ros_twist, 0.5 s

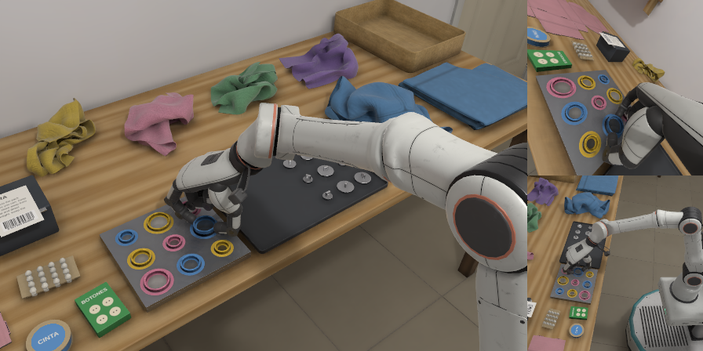R 677 -64 797, -1 1 -100, 95 30 0, 24, tips 24 36 154, 24 97 156, 9 64 89, -15 61 80, -31 60 72. Camera 138 383 1529, 50 -57 -65, -74 -67 2

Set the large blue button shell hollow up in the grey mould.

twist: {linear: {x: -0.001, y: 0.000, z: -0.001}, angular: {x: 0.00, y: 0.00, z: 0.00}}
gripper: {position: 0.025}
thumb: {thumb_x: -0.001, thumb_y: -0.011, thumb_z: 0.003}
index: {index_x: -0.001, index_y: 0.010, index_z: 0.003}
middle: {middle_x: 0.000, middle_y: 0.000, middle_z: 0.000}
ring: {ring_x: 0.000, ring_y: 0.000, ring_z: 0.000}
little: {little_x: 0.000, little_y: 0.000, little_z: 0.000}
